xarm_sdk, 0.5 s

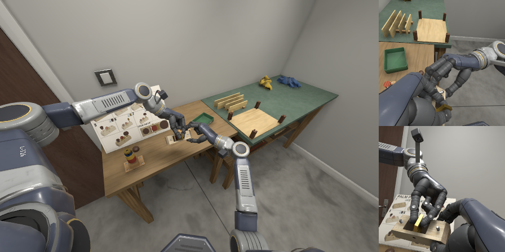R 523 60 183, 11 86 -49, 64 32 70, 32, tips 16 25 124, 24 71 125, 7 72 125, -10 43 56, -22 41 51. L 492 87 209, -55 -34 -76, -73 63 25, 0, tips 16 -37 125, 16 -56 126, 6 -45 62, -10 -43 56, -22 -42 51. Base. Head 6 43. Camera 117 10 625, 72 8 -68, 11 -99 0
right.set_servo_cartesian([522.8, 59.7, 182.9, 125.0, -31.2, 152.8])
right.set_gripper_position(280)
right.move_thumb(16.4, 25.0, 124.0)
right.move_index(24.2, 71.4, 125.1)
right.move_middle(6.8, 71.9, 124.7)
right.move_ring(-10.4, 42.7, 56.1)
right.move_little(-21.8, 41.4, 51.3)
left.set_servo_cartesian([491.9, 86.7, 208.9, 161.8, -36.6, -119.8])
left.set_gripper_position(0)
left.move_thumb(16.1, -36.6, 124.5)
left.move_index(16.2, -56.0, 125.7)
left.move_middle(6.4, -45.1, 62.4)
left.move_ring(-9.9, -43.1, 55.7)
left.move_little(-21.9, -41.8, 51.0)
base.move(0.0, 0.0, 0.0)
head.move(6.1, 43.1)

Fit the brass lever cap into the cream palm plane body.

right.set_servo_cartesian([522.8, 59.5, 183.2, 124.9, -31.3, 152.8])
right.set_gripper_position(149)
right.move_thumb(20.9, 61.0, 109.0)
right.move_index(21.1, 52.2, 120.1)
right.move_middle(5.9, 54.8, 118.6)
right.move_ring(-10.7, 43.1, 55.9)
right.move_little(-21.2, 41.0, 51.9)
left.set_servo_cartesian([510.7, 90.0, 227.4, 162.1, -35.2, -119.0])
left.set_gripper_position(64)
left.move_thumb(15.0, -31.3, 124.5)
left.move_index(15.2, -63.0, 125.8)
left.move_middle(6.4, -43.7, 71.4)
left.move_ring(-9.9, -40.6, 63.5)
left.move_little(-21.3, -38.8, 55.8)
base.move(0.0, 0.1, 0.0)
head.move(6.0, 43.1)
